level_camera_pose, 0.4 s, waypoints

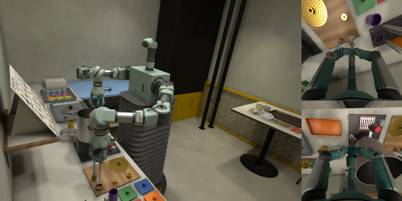R -310 534 1186, 0 100 0, 8 0 -100, 22, tips 0 -19 147, 16 9 147, -16 9 147. L -177 620 747, 0 100 0, 65 0 -76, 4, tips 0 12 146, 8 -4 146, -9 -5 146. Base. Camera 1573, 4 35 94, 99 -12 0
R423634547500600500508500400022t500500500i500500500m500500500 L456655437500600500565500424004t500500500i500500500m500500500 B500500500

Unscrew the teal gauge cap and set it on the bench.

R423636547500600500518500402022i501500500 L456655437500600500565500424000t500488494i486508491m515510490
